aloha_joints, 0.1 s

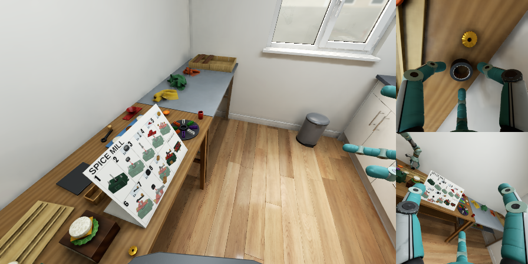R joints 21 45 39 125 -91 101 -142, 362 -289 463, 44 90 -7, 90 -43 10, 142, tips 0 -82 147, 71 41 147, -71 41 147. L joints 19 88 -60 51 -84 63 72, 227 793 37, 2 8 -100, -68 73 5, 69, tips 0 41 147, 37 -21 146, -37 -21 146. Torso joints 467. Base. Camera 109 8 664, 77 6 -63, 7 -100 0
[0.335, 1.530, -1.041, 0.886, -1.461, 1.102, 1.260, 0.48, 0.000, 0.041, 0.147, 0.037, -0.021, 0.146, -0.037, -0.021, 0.146, 0.366, 0.784, 0.676, 2.181, -1.584, 1.756, -2.487, 1.00, 0.000, -0.082, 0.147, 0.071, 0.041, 0.147, -0.071, 0.041, 0.147, 0.467, 0.000, 0.000, 0.000]

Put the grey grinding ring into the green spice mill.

[0.324, 1.492, -1.041, 0.844, -1.442, 1.077, 1.242, 0.42, 0.000, 0.036, 0.147, 0.034, -0.020, 0.146, -0.034, -0.020, 0.146, 0.366, 0.784, 0.678, 2.180, -1.584, 1.756, -2.487, 1.00, 0.000, -0.082, 0.147, 0.071, 0.041, 0.147, -0.071, 0.041, 0.147, 0.467, 0.000, 0.000, 0.000]
